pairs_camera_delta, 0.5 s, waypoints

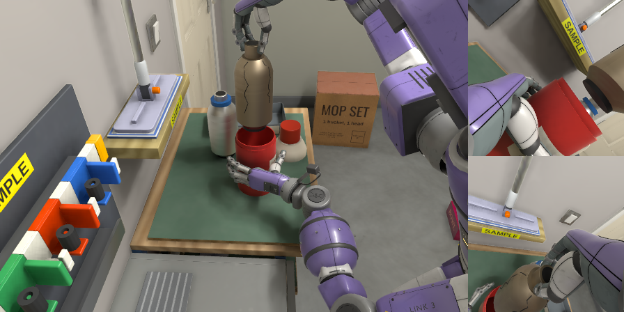R 41 -247 819, 5 78 62, -80 -34 49, 30, tips 16 25 124, 20 69 125, 3 70 125, -13 64 122. L 60 -1 994, -16 -61 77, 99 -14 9, 96, tips 15 27 114, 21 -121 115, 4 -121 116, -13 -122 112. Base. Camera 1575, -5 -78 -63

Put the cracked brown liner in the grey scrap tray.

R: position x=+17 y=-75 z=+92 rotation rx=+0.5 ry=+4.6 rz=+3.6 grip=-15 thumb thumb_x=+2 thumb_y=+39 thumb_z=-17 index index_x=+0 index_y=-25 index_z=-9 middle middle_x=+1 middle_y=-13 middle_z=-5 ring ring_x=+0 ring_y=+1 ring_z=+0 | L: position x=+2 y=-3 z=+4 rotation rx=-0.4 ry=-0.2 rz=-0.1 thumb thumb_x=-1 thumb_y=+0 thumb_z=+0 index index_x=+0 index_y=+0 index_z=+0 middle middle_x=+0 middle_y=+0 middle_z=+0 ring ring_x=+0 ring_y=+0 ring_z=+0 | base forward=+0 left=+0 turn_left=+0.0
